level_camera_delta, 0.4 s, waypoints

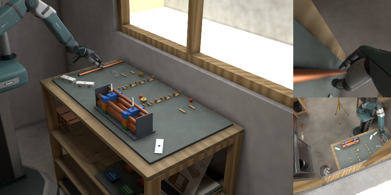R -273 815 1926, 72 70 1, -2 0 100, 17, tips 15 24 125, 16 69 126, 6 44 74. Base. Camera 853, 0 47 88, 100 1 0

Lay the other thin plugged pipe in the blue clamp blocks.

R501511500501512519501t500499500i500501500m500500500
